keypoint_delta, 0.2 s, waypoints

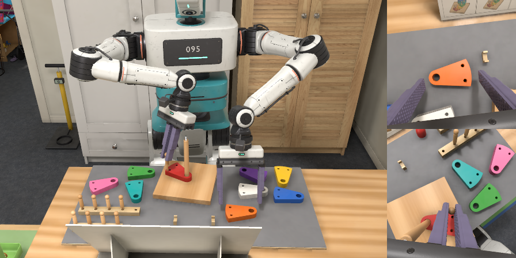R -98 761 1044, -25 94 -24, -70 0 71, 12. L 133 820 895, 0 94 -33, -100 0 -1, 108. Base. Camera 1681, -1 53 85, 100 1 0

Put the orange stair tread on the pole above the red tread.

R518500536499502507514502488 L501501489502500496502500500 B500500500
